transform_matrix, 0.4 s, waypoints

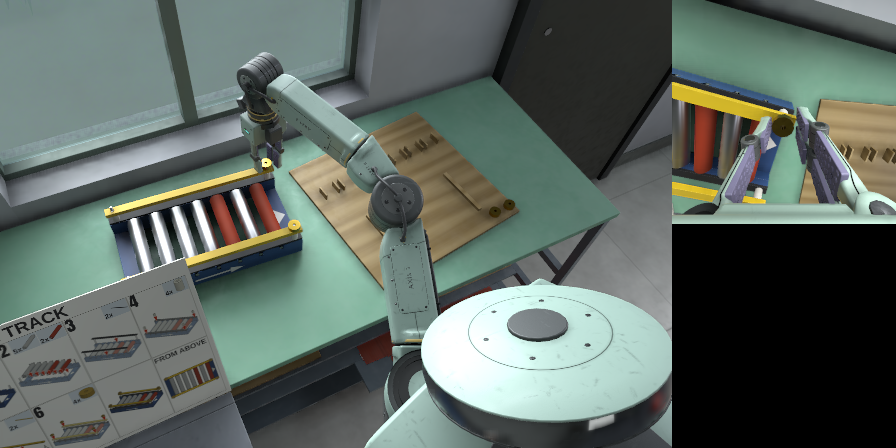R 847 -160 105, 0 0 -100, -5 -100 0, 31. Base. Camera 132 344 1083, 40 -42 -81, -67 -74 5
matrix: 0.999 -0.051 -0.001 0.847 -0.051 -0.999 0.003 -0.160 -0.001 -0.003 -1.000 0.105; gripper: 0.031
base: 0.000 0.000 0.000

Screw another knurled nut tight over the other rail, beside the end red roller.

matrix: 0.633 0.774 -0.002 0.847 0.774 -0.633 0.001 -0.160 -0.001 -0.002 -1.000 0.105
